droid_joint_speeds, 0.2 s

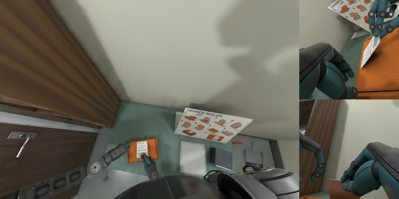R joints -17 15 -88 77 63 91 -40, 110 55 956, 81 37 -45, 55 -22 81, 0, tips 15 40 124, 24 49 125, 6 52 125, -10 43 55. L joints 28 75 -104 128 119 16 -94, 187 162 944, 17 -19 -97, -38 90 -24, 20, tips 15 -29 124, 21 -64 125, 4 -65 125, -12 -65 122. Torso joints 575. Base. Head -12 69. Camera 215 -12 1713, 35 -8 -93, -21 -98 0

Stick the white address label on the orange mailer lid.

[0.00, -0.11, -0.01, -0.32, -0.08, 0.14, 0.14, 1.00, 0.000, 0.000, 0.000, 0.000, 0.000, 0.000, 0.000, 0.000, 0.000, 0.000, 0.000, 0.000, 0.12, -0.25, -0.11, -0.03, 0.52, 0.15, -0.29, 0.79, 0.000, 0.000, 0.000, 0.000, 0.000, 0.000, 0.000, 0.000, 0.000, 0.000, 0.000, 0.000, 0.000, 0.000, 0.000, 0.00, 0.00, 0.00]
